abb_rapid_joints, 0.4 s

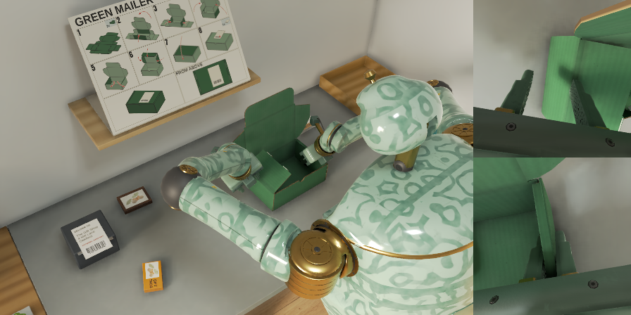R joints 80 48 -101 109 54 -72 101, 541 -224 789, 53 -1 -85, -1 -100 1, 10. L joints 106 20 -123 92 99 -37 78, 542 17 842, 21 -42 -88, -12 -91 40, 49. Torso joints 278. Base. Camera -270 685 1982, 56 -43 -70, -62 -78 -2
T_ROB_R: MoveAbsJ [79.9,48.1,-101.4,108.7,53.5,-71.9,100.6], vmax, fine, tool0;
T_ROB_R: g_MoveTo 10.1;
T_ROB_L: MoveAbsJ [105.8,20.1,-122.8,92.4,99.2,-36.6,78.1], vmax, fine, tool0;
T_ROB_L: g_MoveTo 49.3;
Set_torso [278.0];
Set_base [0.0,0.0,0.0];

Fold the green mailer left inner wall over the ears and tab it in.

T_ROB_R: MoveAbsJ [79.7,47.7,-101.1,108.7,53.5,-72.3,100.6], vmax, fine, tool0;
T_ROB_R: g_MoveTo 6.6;
T_ROB_L: MoveAbsJ [104.7,21.6,-121.8,92.0,102.1,-36.0,74.6], vmax, fine, tool0;
T_ROB_L: g_MoveTo 55.5;
Set_base [0.0,-0.1,0.0];
